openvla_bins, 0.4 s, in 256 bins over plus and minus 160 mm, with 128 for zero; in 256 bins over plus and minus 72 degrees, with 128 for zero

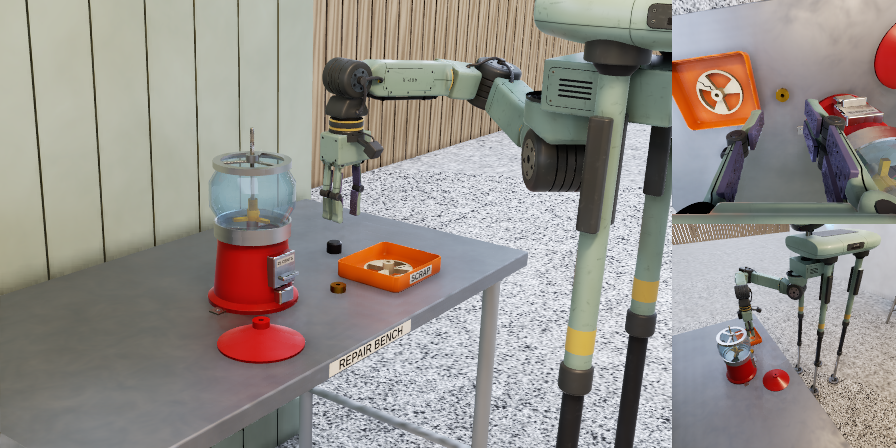R 15 -29 1673, -2 95 30, -72 20 -67, 46. Base. Camera 645, 2 -95 -30

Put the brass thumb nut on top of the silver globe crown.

123 185 155 127 137 131 98 128 128 128
